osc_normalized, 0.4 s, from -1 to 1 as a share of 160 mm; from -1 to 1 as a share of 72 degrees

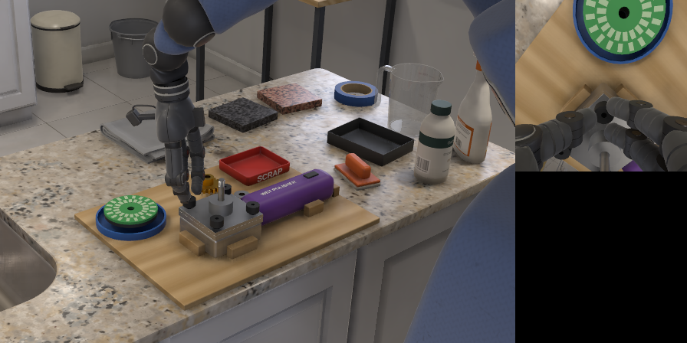R 707 63 1027, -10 -9 -99, 63 -78 0, 8, tips 0 -16 177, 15 15 178, -15 14 178. Base. Camera -369 880 1784, 65 -60 -47, -66 -75 4

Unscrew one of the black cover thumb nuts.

[0.009, 0.003, 0.000, -0.064, -0.058, -0.638, 0.87, 0.000, 0.000, 0.000, 0.000, 0.000, 0.000, 0.000, 0.000, 0.000, 0.000, 0.000, 0.000]
